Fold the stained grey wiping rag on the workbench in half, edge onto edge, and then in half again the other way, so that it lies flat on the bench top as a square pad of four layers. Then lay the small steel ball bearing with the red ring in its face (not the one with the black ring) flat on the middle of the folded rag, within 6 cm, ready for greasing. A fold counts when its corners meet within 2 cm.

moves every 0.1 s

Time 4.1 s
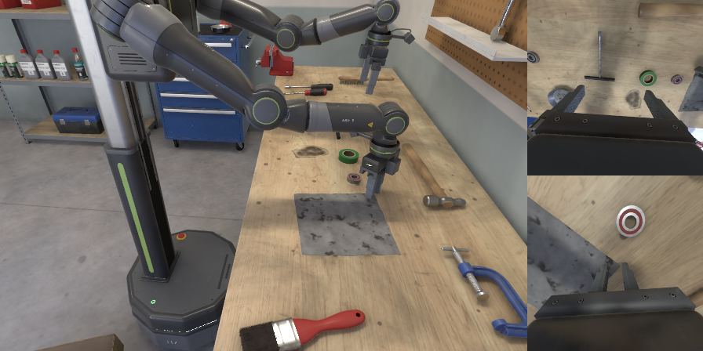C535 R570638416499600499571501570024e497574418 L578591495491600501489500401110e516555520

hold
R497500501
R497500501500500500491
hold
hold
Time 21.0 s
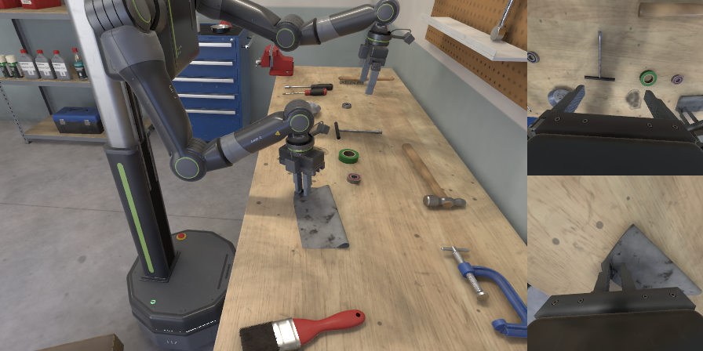C535 R523636416511599498572491431018e450611419 L578591495491600501489500401110e516555520

R498499501500501500514
R495499504499501499500
R492498506
R494498505500500499500
hold
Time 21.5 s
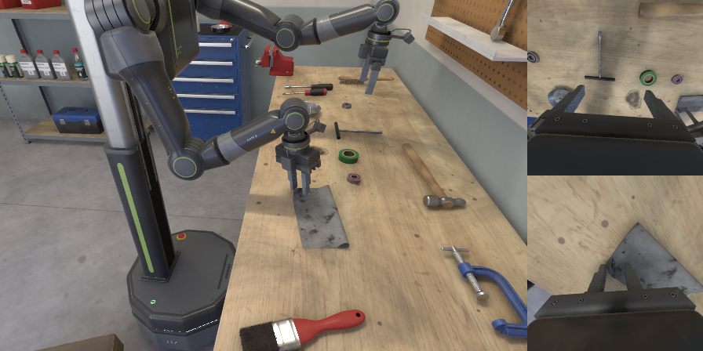C535 R521636418512599498571490430032e448611421 L578591495491600501489500401110e516555520

hold
hold
R499503501500500504500
R498505501500500507500
R499505501500500507500
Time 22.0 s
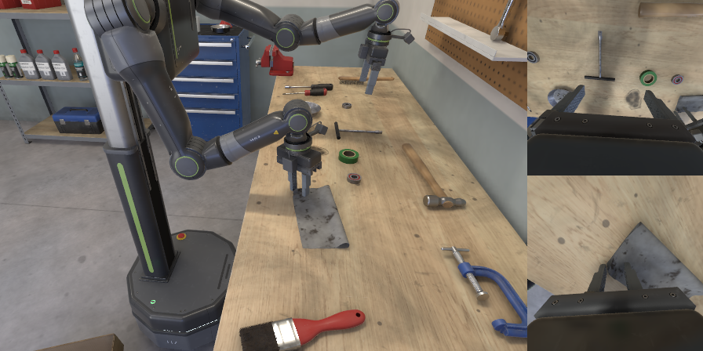C535 R521637418507600498571494430032e449611421 L578591495491600501489500401110e516555520

R499505501500500505500
hold
hold
R499501500500500500492
hold
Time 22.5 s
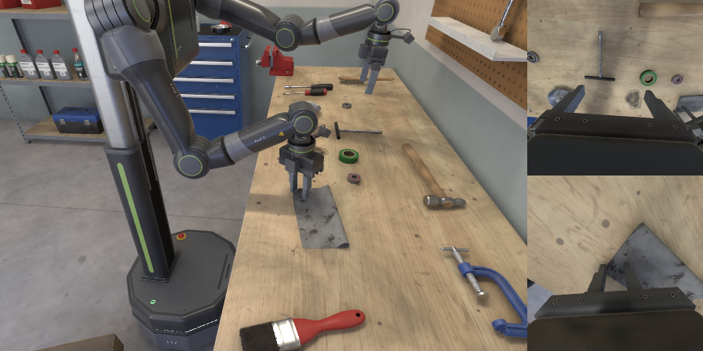C535 R521638418502600498571497430032e451610421 L578591495491600501489500401110e516555520

R499500500500500500492
hold
R498501501500500500497
hold
hold
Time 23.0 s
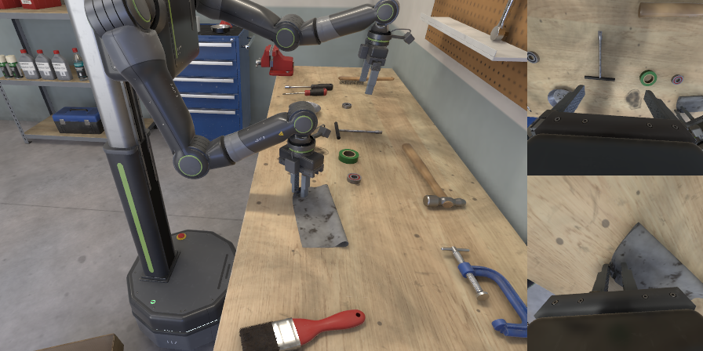C535 R521638418503600498571496430021e451610421 L578591495491600501489500401110e516555520

R498501501500500500494
hold
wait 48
R499501501500500501493
hold
hold
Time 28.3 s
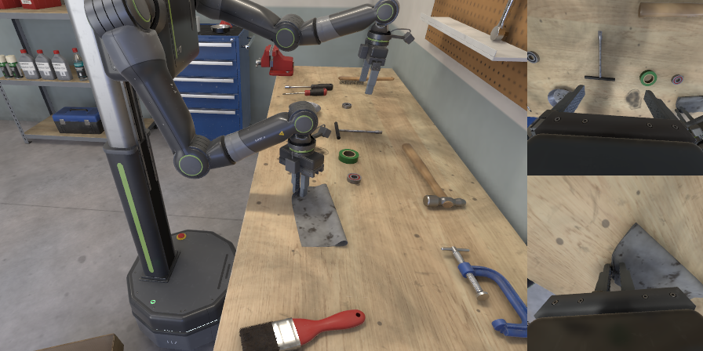C535 R521638418502600497571497430015e452610421 L578591495491600501489500401110e516555520

hold
hold
hold
R498501501500500500495
hold
hold
